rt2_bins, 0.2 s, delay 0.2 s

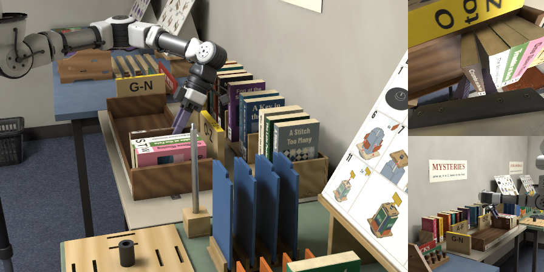R 651 -180 108, -51 -13 -85, -2 -99 16, 28. Base. Camera 355 -1510 630, 25 89 -37, 96 -28 -2

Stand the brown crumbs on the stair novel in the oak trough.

0 128 128 128 129 126 129 156 128 128 128
